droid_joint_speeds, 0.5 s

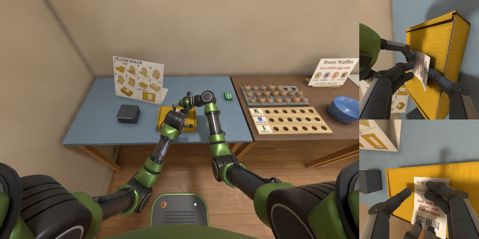R joints -7 22 86 63 -81 101, 642 5 918, 24 44 -87, 1 -89 -45, 27, tips 0 -24 146, 12 23 147, -12 17 145. L joints -30 8 112 -4 -107 20, 569 -6 925, 80 -13 -59, -59 6 -81, 24, tips 0 24 145, 12 -17 146, -12 -17 146. Torso joints 598. Base. Camera 102 -1 1593, 57 0 -82, 0 -100 0

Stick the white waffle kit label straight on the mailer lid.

[0.00, -0.01, 0.02, 0.00, 0.00, 0.01, 0.59, 0.000, 0.000, 0.000, 0.000, 0.000, 0.000, 0.000, 0.010, -0.002, -0.06, -0.10, 0.14, -0.02, -0.04, 0.05, 0.84, 0.000, -0.009, 0.002, 0.000, 0.000, 0.000, 0.000, 0.000, 0.000, 0.000, 0.000, 0.000, 0.000]
